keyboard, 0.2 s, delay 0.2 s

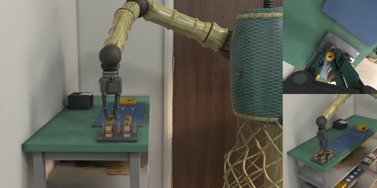R -120 317 1487, 0 100 0, 96 0 26, 21. Camera 394, 0 16 99, 100 0 0

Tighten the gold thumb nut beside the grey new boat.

> e8 x3
